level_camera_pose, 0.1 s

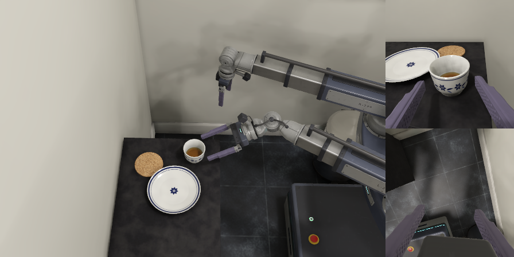R 127 1521 1206, -1 100 0, 40 0 92, 80. L 45 1359 851, -92 32 -22, -23 0 97, 80. Camera 2270, 0 83 56, 100 1 0
R532880552499600500540500592080 L511840463408532478477500597080

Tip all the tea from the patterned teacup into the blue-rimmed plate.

R532880551 L507843462409537479477500597080
